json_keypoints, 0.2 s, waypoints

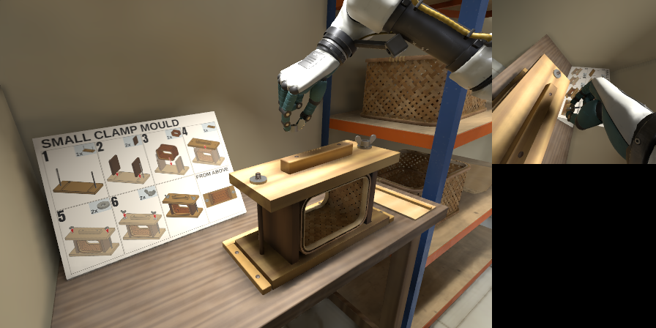R 584 -345 265, 29 -16 -95, 56 83 3, 6, tips 15 33 124, 16 63 126, 7 45 63, -10 43 56, -22 42 51. Base. Camera 415 145 379, 47 -81 -36, -87 -48 -6
{"arm": {"points": [549.7, -326.3, 378.7, 576.8, -355.8, 264.9, 591.1, -334.5, 265.7], "thumb": [15.4, 33.1, 123.7], "index": [15.8, 62.7, 125.6], "middle": [6.5, 44.7, 63.1], "ring": [-10.4, 42.5, 55.6], "little": [-22.2, 42.0, 50.6]}, "base": [0.0, 0.0, 0.000]}

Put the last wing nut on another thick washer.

{"arm": {"points": [561.0, -267.3, 377.5, 593.8, -291.3, 264.1, 603.0, -273.6, 264.8], "thumb": [16.8, 46.0, 120.2], "index": [17.9, 48.0, 120.9], "middle": [6.5, 44.8, 63.0], "ring": [-10.7, 42.7, 55.5], "little": [-21.7, 42.0, 50.5]}, "base": [0.1, 0.0, 0.000]}
